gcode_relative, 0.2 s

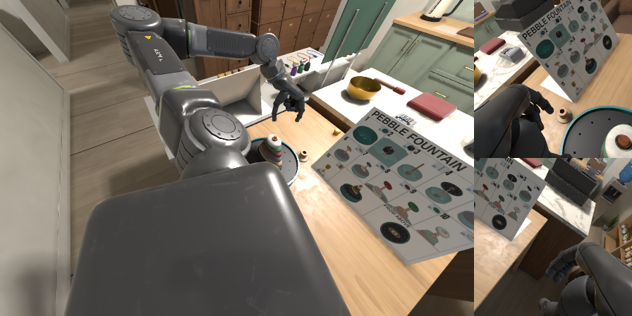R 349 -299 303, -4 13 -99, 94 33 0, 30, tips 15 24 124, 24 69 125, 6 70 125, -10 40 66, -22 40 60. L 287 433 221, -10 -29 -95, -96 28 2, 44, tips 16 -6 124, 15 -86 126, 6 -43 72, -10 -40 62, -21 -39 56. Base. Head 75 56. Camera 7 69 606, 15 53 -83, 96 -26 0

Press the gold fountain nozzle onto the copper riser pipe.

T2 G91 G1 X35.8 Y24.6 Z-12.7 A-1.2 B0.0 C7.0 S43.1
T2 M100 (thumb) -0.1 -1.1 0.0
T2 M100 (ring) 0.3 0.2 1.4
T2 M100 (little) -0.4 0.1 1.3
